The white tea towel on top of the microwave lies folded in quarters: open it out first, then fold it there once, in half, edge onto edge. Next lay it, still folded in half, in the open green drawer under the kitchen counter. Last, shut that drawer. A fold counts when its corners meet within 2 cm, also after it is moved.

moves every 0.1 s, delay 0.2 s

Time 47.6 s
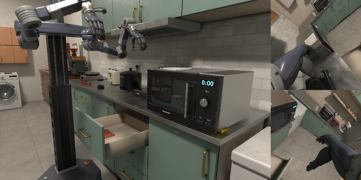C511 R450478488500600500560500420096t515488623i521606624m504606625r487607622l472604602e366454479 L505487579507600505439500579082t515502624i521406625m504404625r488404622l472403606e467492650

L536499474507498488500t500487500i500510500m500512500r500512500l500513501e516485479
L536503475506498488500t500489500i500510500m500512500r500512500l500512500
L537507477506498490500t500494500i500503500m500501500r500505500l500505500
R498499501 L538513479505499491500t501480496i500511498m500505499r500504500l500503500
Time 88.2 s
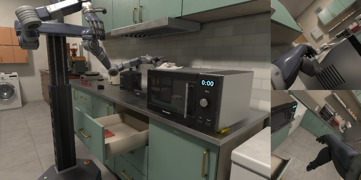C511 R450478488500600500560500420096t515488623i521606624m504606625r487607622l472604602e366454479 L549519582541566437464575555055t515488625i521418625m504418626r488418622l472416609e450530639

L511510484489502493500
L510510484489501493500
L509506485492501495500
L508503487496501497500
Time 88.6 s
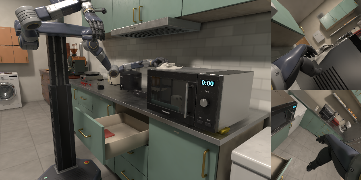C511 R450478488500600500560500420096t515488623i521606624m504606625r487607622l472604602e366454479 L553522578543556429470583547055t515488625i521418625m504418626r488418622l472416609e452533633

L507499488
L506499489
L504498494
hold
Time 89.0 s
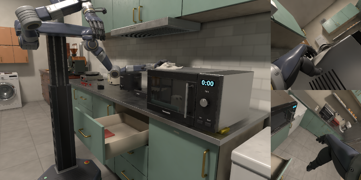C511 R450478488500600500560500420096t515488623i521606624m504606625r487607622l472604602e366454479 L558524571545548425475588541055t515488625i521418625m504418626r488418622l472416609e455533626

L498499500
hold
Lt500495500i500504500m500505500r500504500l500504500
L497498502499500499500t500488500i500512500m500512500r500512500l500512500
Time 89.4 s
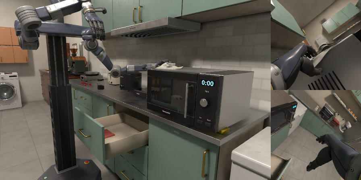C511 R450478488500600500560500420096t515488623i521606624m504606625r487607622l472604602e366454479 L559524569545548425475588541055t515488625i521418625m504418626r488418622l472416609e457532625

L496497503t500492500i500509500m500508500r500508500l500507500
L494496504t500495499i500502500m500501499r500506500l500505500e497500505
L493497505t500499500i500502500m500504500r500503500l500502500
L493496506i500501500m500501500r500505500l500506500
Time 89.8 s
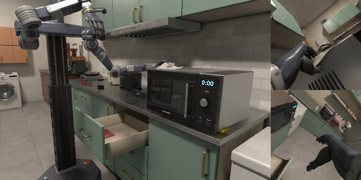C511 R450478488500600500560500420096t515488623i521606624m504606625r487607622l472604602e366454479 L559523570546547424476588540037t515480625i521427625m504427626r488427622l472425609e456533625

L492495505t500494499i500504499m500503499
L493495503t500497500i500503500m500502500r500500499l500501500
L495495501t500495499i500502500m500502500r500502500l500502500
L497494499t500501501r500498500l500498500
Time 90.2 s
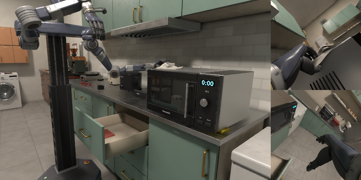C511 R450478488500600500560500420096t515488623i521606624m504606625r487607622l472604602e366454479 L556522572546547424476588540031t515476624i521430625m504429625r488432622l472430609e454534628

L499493498
L500492497r500498500
L500493496
L499496497
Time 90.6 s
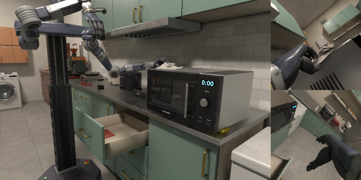C511 R450478488500600500560500420096t515488623i521606624m504606625r487607622l472604602e366454479 L556520572546547424476588540030t515475625i521431625m504431625r488431622l472429609e454534628

hold
L498498500
hold
hold
hold
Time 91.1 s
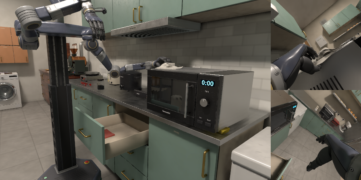C511 R450478488500600500560500420096t515488623i521606624m504606625r487607622l472604602e366454479 L556518571546547424476588540030t515476625i521431625m504431625r488430622l472428609e454533628

L498500501t500493499i500504500m500505500r500505500l500505500
hold
L498500501i500504500m500505500r500505500l500506500
Lt500497500i500504500m500505500r500505500l500506500
L498500500t500497500i500504500m500505500r500505500l501506500
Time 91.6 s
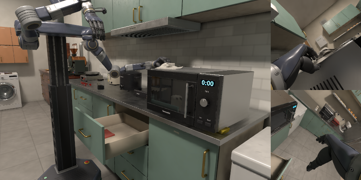C511 R450478488500600500560500420096t515488623i521606624m504606625r487607622l472604602e366454479 L556519571546547424476588540020t515470624i521434625m504435625r488434622l472433609e454533628

L498501501i500504500m500505500r500505500l501506500
L498501501t500497500i500504500m500505500r500505500l500506500
L498501501t500497500i500504500m500505500r500505500l500506500
L497501502t500496500i500504500m500505500r500505500l500506500
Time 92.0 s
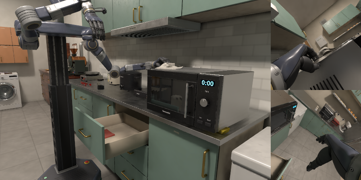C511 R450478488500600500560500420096t515488623i521606624m504606625r487607622l472604602e366454479 L556519571546547424476588540012t515467624i521439625m504441625r488441622l473440610e454533628

Lt500496500i500504500m500505500r500505500l500506500
Lt500496500i500504500m500506499r500505500l500506500
Lt500496500i500505500m500506499r500505500
L498497500t500496500i500505500m500505500r500505500
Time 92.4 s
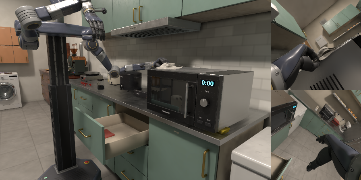C511 R450478488500600500560500420096t515488623i521606624m504606625r487607622l472604602e366454479 L556520572546547424476588540002t515463624i521444625m504447626r488447622l472448610e454534628

L498493500t499495500i500505500
L498487500t499494500i500506499
L498481500t500492499
L498475497t500491497m501504498e505492506
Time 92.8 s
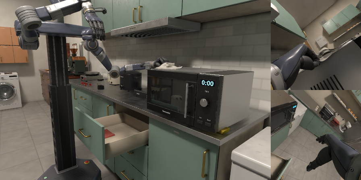C511 R450478488500600500560500420096t515488623i521606624m504606625r487607622l472604602e366454479 L556517571546547424476588540000t515461626i521448626m504451626r488453622l472451610e454533628

L498472495t501483494i499510497m501506497e506491507
L497481496t502476490i498514495m501508496
Lt502475490
L498498500499500500500
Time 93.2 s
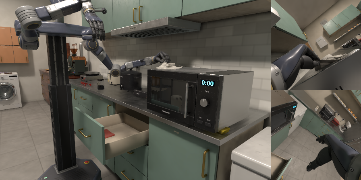C511 R450478488500600500560500420096t515488623i521606624m504606625r487607622l472604602e366454479 L555508570545547424476588541000t516461626i522449626m504451626r488453622l472451610e456531630

hold
hold
hold
Le502505488
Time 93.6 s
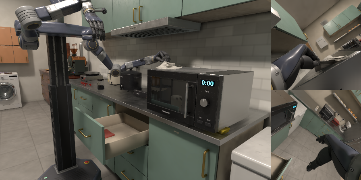C511 R450478488500600500560500420096t515488623i521606624m504606625r487607622l472604602e366454479 L555508570545547424476588540000t515461626i520449626m504452626r488453622l472451610e456531630

Le502508478
Le503507476
L499499500e503506477
Le504505477
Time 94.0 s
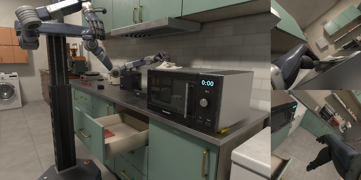C511 R450478488500600500560500420096t515488623i521606624m504606625r487607622l472604602e366454479 L555508570545546424476589540000t515461626i520449626m504452626r488453622l472451610e456533626

Le503503477
Le503502478
Le504501478
Le504500477
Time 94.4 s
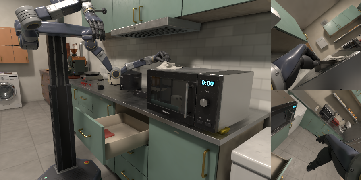C511 R450478488500600500560500420096t515488623i521606624m504606625r487607622l472604602e366454479 L555508570545546424476589540000t515461626i520449626m504452626r488453622l472451610e458535613

Le505498477
Le505497477
Le505495477
Le506494477
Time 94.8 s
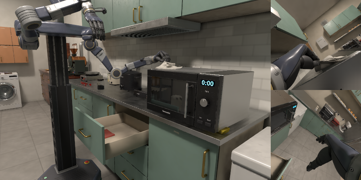C511 R450478488500600500560500420096t515488623i521606624m504606625r487607622l472604602e366454479 L555508570545546424476589540000t515461626i520449626m504452626r488453622l472451610e459535606

Le506493478
Le506491478
Le507489478
Le507488478
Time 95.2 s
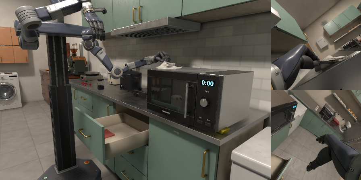C511 R450478488500600500560500420096t515488623i521606624m504606625r487607622l472604602e366454479 L555508570546546424476589540000t515461626i520449626m504452626r488453622l472451610e461533596

Le508487479
Le508485479
Le508483480
Le508481481
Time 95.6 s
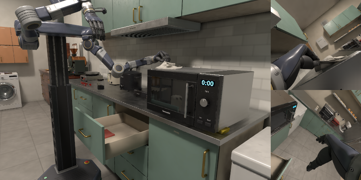C511 R450478488500600500560500420096t515488623i521606624m504606625r487607622l472604602e366454479 L555508570546546424476589540000t515461626i520449626m504452626r488453622l472451610e464528586

Le508480482
Le509479484
L498498500501500500500e509477485
Le509475487
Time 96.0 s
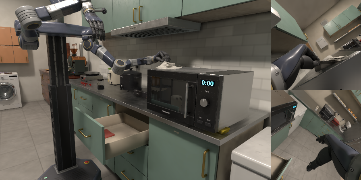C511 R450478488500600500560500420096t515488623i521606624m504606625r487607622l472604602e366454479 L555508570546546424476589539000t515461626i520449626m504452626r488453622l472451610e468520578

L498498501e509474489
Le509474491
R498501499502500497500t500507501i500493501m500492500r500493500l500495503 L497493497503497501500e503478486
R497504497506500492500t500512501i500488501m500488500r500488500l500491505 L496480489507492502500e492483474
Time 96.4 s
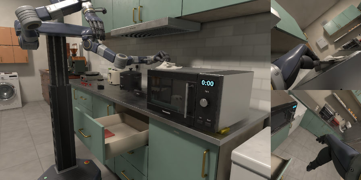C511 R450478488500600500560500420096t515488623i521606624m504606625r487607622l472604602e366454479 L555508570546547424476588540000t515461626i520449626m504452626r488453622l472451610e472509572

R496506494509501488500t500513501i500487501m500488500r500488500l501491504 L494471483511489503500e484488467
R496507492510501486500t500512500i500489500m500488500r500488500l501490504 L493468480512487503500e481490467
R496507493510501486500t500512500i500489500m500488500r500488500l500492503 L493468481512487503500e480490470
R497507495510501486500t500512500i500490500m500488500r500488500l500486502 L495468483512487503500e480490473
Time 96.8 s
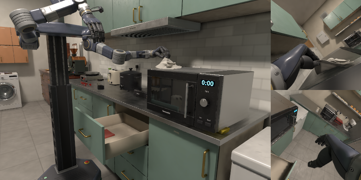C511 R451480487513599510560500420077t515501624i521592626m504593625r488594622l472595607e362459475 L555500565552557437467582547000t515461626i520449626m504452626r488453622l472451610e469501561

R499507496510501486500t500512500i500489500m500488500r500488500l500487500 L496469484511487503500e480490476
R499507495509501486500t500510500i500489500m500489500r500489500l500490499 L496470483511487503500e480490478
R498507495509501486500t500508499i500495499m500498499r500495500l500497500 L495470482512487503500e480490480
R497508495510500486500t500499500i500497500m500498500r500498500l500498500 L494469481512487503500e481490482
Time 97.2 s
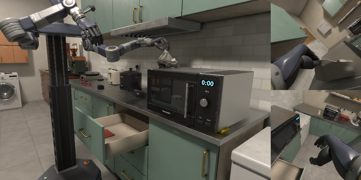C511 R451483485534591524559500419047t515516625i521578626m504577625r488578622l473578609e353470468 L553487558560569459453571552000t515461626i520449626m504452626r488453622l472451610e461497549

R497508495510500486500t500502500i500497500m500498500r500499500 L495469481512487503500e483486484
R498508497510501487500t502519496i500488498m500493499 L495470482512487503500
R499507498510501487500t500505500i500497500m500499500r500499500 L496470482512487503500
R500508499510501486500t499496501i500503501 L496471483511487503500
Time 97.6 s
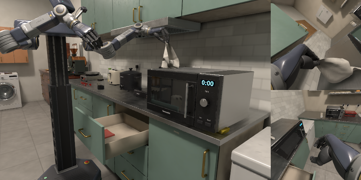C511 R451487483552577537558500419037t515521624i521571625m504573625r488574622l473575609e344484466 L552474550561578485439558553000t515461626i520449626m504452626r488453622l472451610e453491541

R500509501510501486500i500506501m500502501 L495472483511487503500
R501509503509501486500 L493473484512486503500
R502509505509501486500e490533511 L490473484512487503500
R503510507510500487500 L486472485510489503500
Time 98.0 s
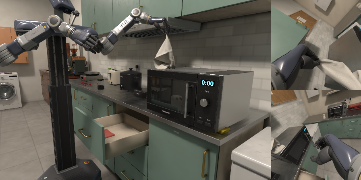C511 R452490483567558546557500418035t515522625i521571626m504573625r488573622l473575609e337500468 L550461543557581511426546549000t515461626i520449626m504452626r488453622l472451610e449484538

R503510509510500487500 L479471485507492503500
R503510511510501486500 L471470486503495502500
R504509512509501486500 L465470487501497502500e484478493
R504509512509501486500 L461472488501498502500
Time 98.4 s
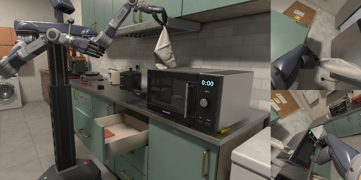C511 R454493486577536553556501417036t515521625i521572625m504573626r488573622l473575609e334515474 L543449536551581530417536542000t515461626i520449626m504452626r488453622l472451610e448476537

R504509512510501487500 L459475487501499502500
R504509512510501487500 L460479486501498503500
R505510511510501486500 L462485485502497504500
R506510511510500486500 L467493485504497506500
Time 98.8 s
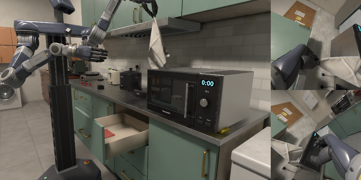C511 R457496491583511555555502417036t515521625i521572625m504573626r488573622l473575609e333530485 L525437530547582533415533540000t515461626i520449626m504452626r488453622l472451610e440468533

R506510512510500487500 L471499484505496508500
R505509512510501487500 L473503484505496508500
R504507511508501489500 L473506484504496508500
R501503506 L472506484504496508500
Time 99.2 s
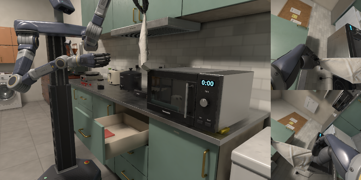C511 R460500495583485554555503417036t515521625i521572625m504573626r488573622l473575609e333540497 L511435522537584540410522537000t515461626i520449626m504452626r488453622l472451610e435462532

L477505488504497506500
R499499501500500499500 L488502495
L497501499500500501500
hold
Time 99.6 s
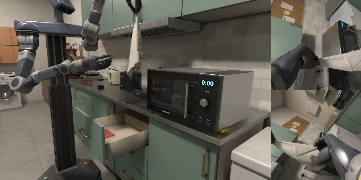C511 R460501497581476553555504417036t515521625i521572625m504573626r488573622l473575609e333543501 L500437516527584547407511534000t515461626i520449626m504452626r488453622l472451610e431459532

hold
hold
L499499502
R498499502 L499499502
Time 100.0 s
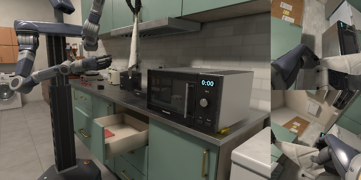C511 R460501497581475553555503417036t515521625i521572625m504573626r488573622l473575609e333543501 L500438516526584547406511534000t515461626i520449626m504452626r488453622l472451610e431458532

L500500502
L500500502
hold
hold
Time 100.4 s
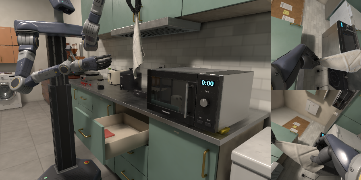C511 R460501497581475553555503417036t515521625i521572625m504573626r488573622l473575609e333543501 L501438516527584547406511534000t515461626i520449626m504452626r488453622l472451610e431459532

hold
hold
hold
hold
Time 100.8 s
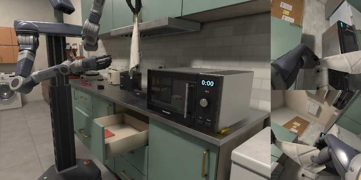C511 R460501498581475553555503417036t515521625i521572625m504573626r488573622l473575609e333543501 L501438516527584547406511534000t515461626i520449626m504452626r488453622l472451610e431459532

hold
hold
R499499501
hold
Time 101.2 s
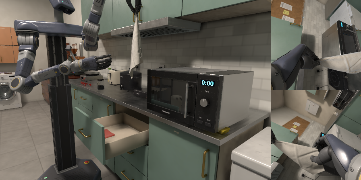C511 R460501498581475553555503417036t515521625i521572625m504573626r488573622l473575609e333543501 L501438516527584547406511534000t515461626i520449626m504452626r488453622l472451610e431459532

hold
hold
hold
hold
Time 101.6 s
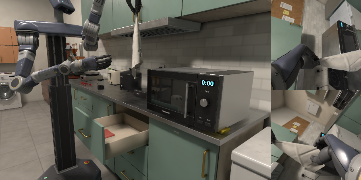C511 R460501497581475553555503417036t515521625i521572625m504573626r488573622l473575609e333543501 L501438516527584547406511534000t515461626i520449626m504452626r488453622l472451610e431459532

hold
hold
hold
hold
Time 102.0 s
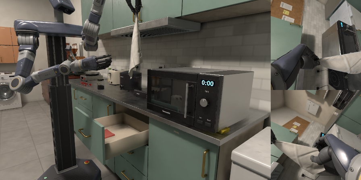C511 R460501497581475553555503417036t515521625i521572625m504573626r488573622l473575609e333543501 L501438516527584547406511534000t515461626i520449626m504452626r488453622l472451610e431459532

hold
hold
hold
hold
